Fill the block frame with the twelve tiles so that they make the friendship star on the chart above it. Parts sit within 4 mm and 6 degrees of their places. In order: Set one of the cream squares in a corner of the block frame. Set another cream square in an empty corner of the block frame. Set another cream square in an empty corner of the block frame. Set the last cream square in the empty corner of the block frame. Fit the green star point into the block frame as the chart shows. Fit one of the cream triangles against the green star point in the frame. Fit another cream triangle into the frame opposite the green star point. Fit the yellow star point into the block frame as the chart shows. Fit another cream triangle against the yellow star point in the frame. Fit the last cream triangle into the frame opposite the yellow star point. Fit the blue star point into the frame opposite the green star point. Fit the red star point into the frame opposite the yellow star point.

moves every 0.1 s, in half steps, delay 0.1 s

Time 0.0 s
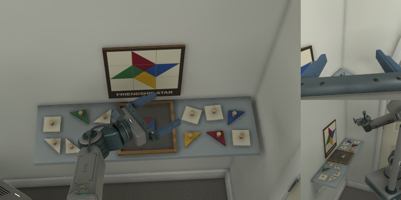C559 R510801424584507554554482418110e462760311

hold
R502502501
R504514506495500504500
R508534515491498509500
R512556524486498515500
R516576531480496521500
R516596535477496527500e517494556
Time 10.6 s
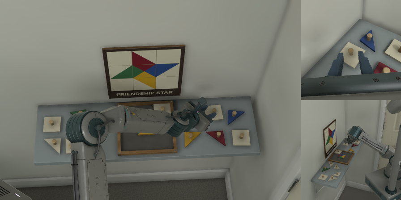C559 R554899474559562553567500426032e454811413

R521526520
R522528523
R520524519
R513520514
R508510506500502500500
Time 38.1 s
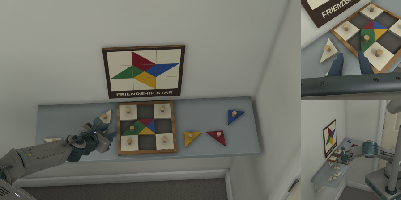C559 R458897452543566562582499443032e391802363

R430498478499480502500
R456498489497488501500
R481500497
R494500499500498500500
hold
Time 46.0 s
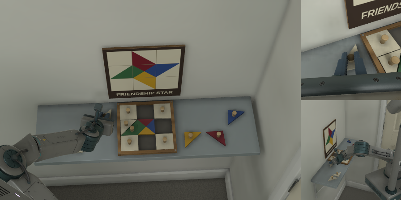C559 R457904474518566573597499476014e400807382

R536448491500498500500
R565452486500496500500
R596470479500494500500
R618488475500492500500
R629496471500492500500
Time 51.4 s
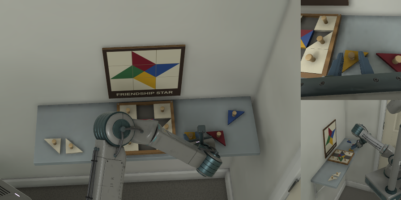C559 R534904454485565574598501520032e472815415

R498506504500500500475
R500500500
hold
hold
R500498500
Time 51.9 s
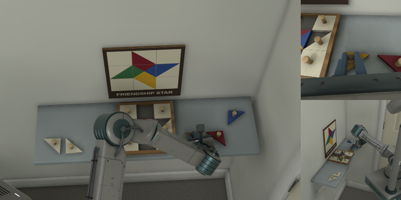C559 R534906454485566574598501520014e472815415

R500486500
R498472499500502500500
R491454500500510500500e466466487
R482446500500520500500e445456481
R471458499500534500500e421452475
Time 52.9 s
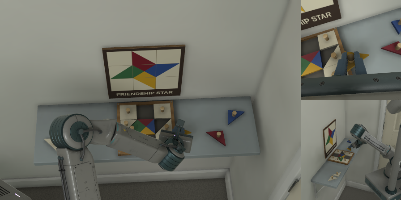C559 R522894453526566571594500465014e438801403

R453500496498560499500
R454500494500560500500
R454500494500560500500
R452500493500560500500
R451502495498560499500
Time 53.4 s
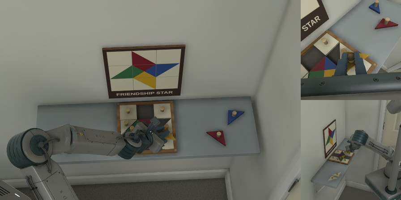C559 R509894451559565547562500422014e415800390

R454506494498558499500
R460516495500550500500
R469526495500540500500
R479528496498526499500
R490524497498514499500
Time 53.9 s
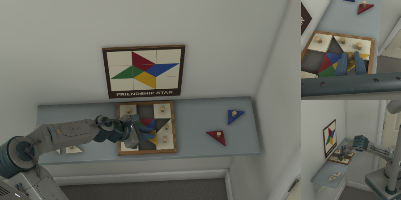C559 R499898449574564519526499404014e407806388

R498514499
hold
hold
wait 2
R501502498
R503504499
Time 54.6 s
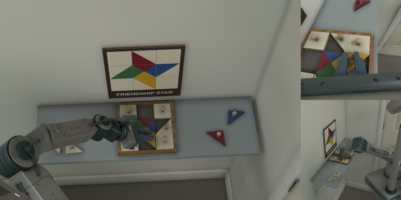C559 R499900449574564518524499403014e407807389

R503508499
R501512498
R500514500
R502512501
R502508501
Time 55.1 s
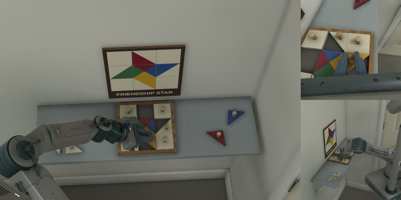C559 R499903449574564518524499403014e407810391

hold
hold
hold
R500500500500500500510
R500500500500500500507
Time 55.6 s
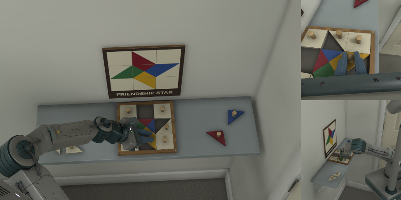C559 R499903449574564518524499403025e407810391

hold
hold
R500492500
R500478500
R486472497502496501500
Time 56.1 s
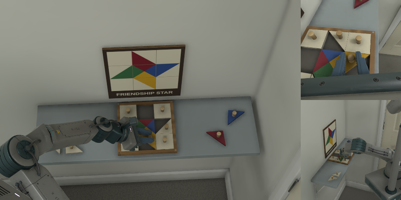C559 R499902449574564518524498403021e407809390

R465476493502492501500
R461484493500492500500
R477494497e503480486
Re522474500
R503500499499500502500e531472505
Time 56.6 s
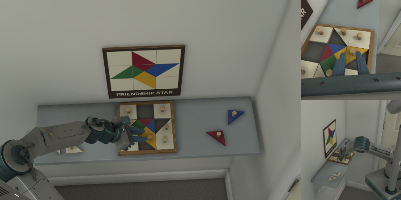C559 R493898448573564521529499404021e407803385

R501500498e531474505
Re533474506
R496500500500500500511e532472503
R456500493500492500500e506472479
R406498486499482502500
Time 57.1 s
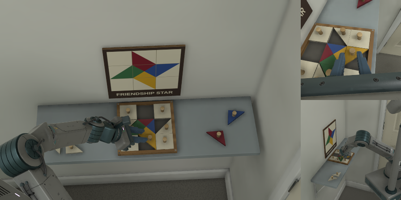C559 R488898448572565524533499406032e413796384

R374496479499474502500
R367498479499472502500
R366498481499472502500
R364498480499472502500
R365498478499472502500
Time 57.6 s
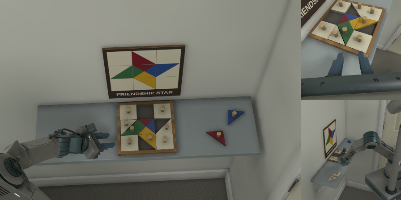C559 R456897442564566540554499416032e402791365

R367498479499472502500
R377498482499474502500e476494441
R387498483499476502500e481498450
R416498489500482500500e490498468
R448500492500490500500e502494487
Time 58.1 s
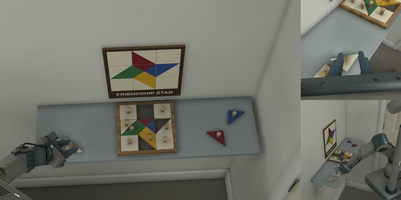C559 R427896437553566552571499429032e397789351

R477500497
hold
R500500500
hold
R500502500500498500500
R506508505
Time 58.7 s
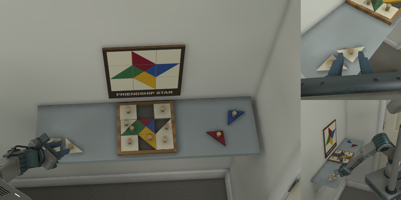C559 R424897437552567553572499431032e398789350

R513516514
R519526521
R520530522
R518528518
R513520514
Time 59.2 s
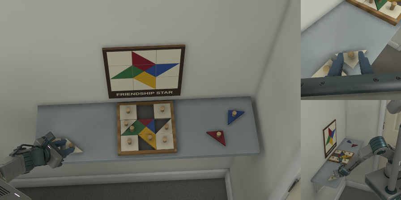C559 R428903442552567553572499431032e394795355

R507512508
R505504503500498500475
R502500501
hold
R500500500
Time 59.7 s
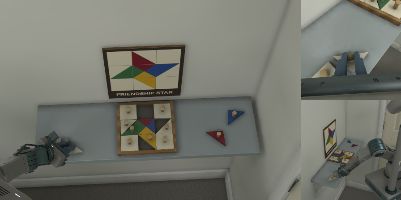C559 R429904443552567554573499432014e393796356

hold
R503488499
R504472500
R522452500
R545438500500502500500
R578448501
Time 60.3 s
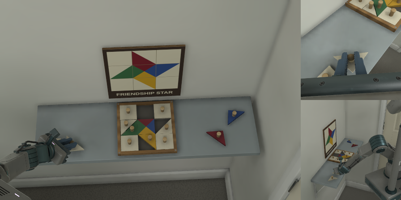C559 R433896443552567554573499432014e399789355

R606468503500504500500
R624488503
R631496502500504500500
R634500501
R632500500501504498500e425610542
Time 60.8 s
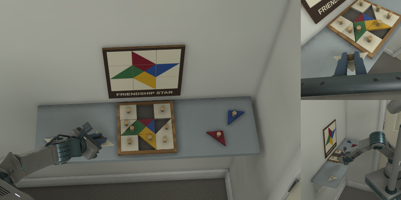C559 R464892444553567552571499429014e398793360

R628502500e435626561
R623506502e470616581
R601522504502502501500e491604583
R573536501
R538536499
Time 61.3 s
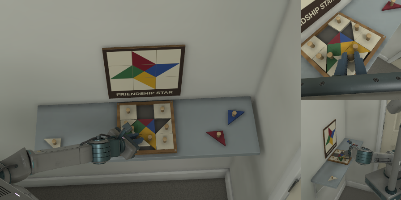C559 R493896445554567551569500428014e389821378

R516528499
R503514499
hold
hold
R501502498
R501506498
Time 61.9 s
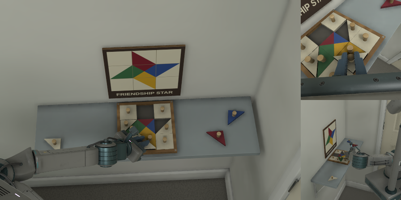C559 R495899445554567551569500428014e389827381

R500510500
R500512500
R500514500
R500512500
R500508500
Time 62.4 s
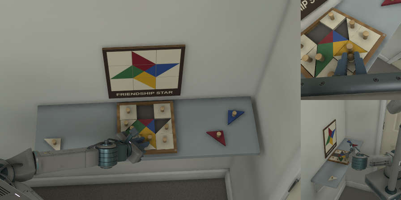C559 R495902445554567551569500427014e388830382

R500502500500498500500
hold
hold
R501500498500500500510
R501500498500500500507
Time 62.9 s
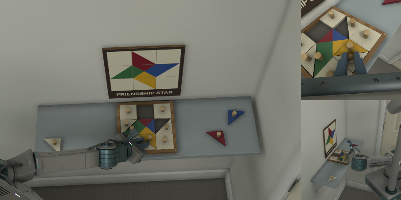C559 R495903445554567552570500428014e388831382

hold
R500500500
R500498500
R500488500
R498476499
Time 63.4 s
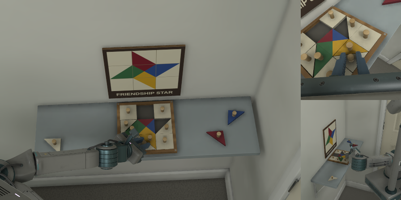C559 R495902445554567552570500428021e388830382

R494474499500498500500
R487478498500496500500
R490486502e509460491
Re525440499
Re535430502
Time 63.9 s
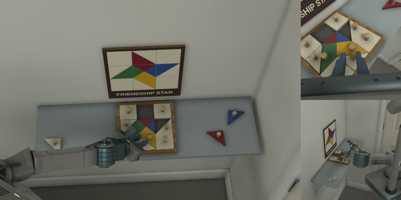C559 R493897445553567553571500429021e391819379

R502500501501500498500e537438503
Re535446502
Re532452503
R503498499e532458503
Re530462502
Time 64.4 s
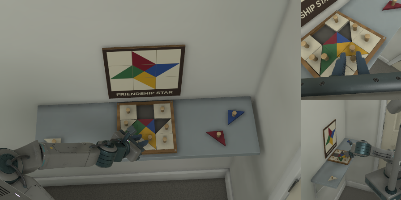C559 R493898445553567553571499429021e400806380

R502498501e530466502
R484498501501494498511e518472491
R452498498501482498500e492484471
R415498495500470500500e466492451
R387498496500460500500e456498437
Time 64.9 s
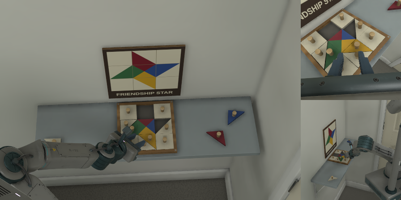C559 R484897444547567558579499438032e400800375

R372498495502454501500
R369498494502452501500
R369496494500452500500
R368498495500452500500e484482438
R368498495500452500500e501470449
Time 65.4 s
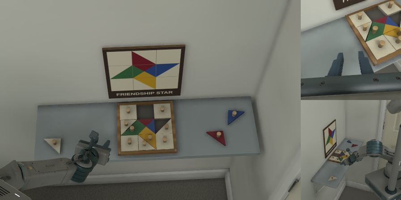C559 R450897443518566572597499476032e392798356

R368498495500454500500e524454465
R374496496502456501500e540448480
R384496495502458501500e537456490
R405496497502464501500e523474494
R434498498500476500500
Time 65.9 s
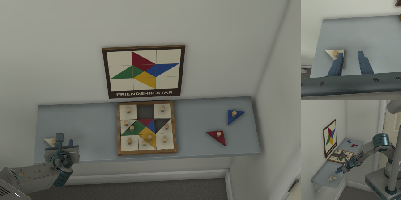C559 R419896441490566574599499514032e398788350

R462500499500486500500
hold
hold
hold
hold
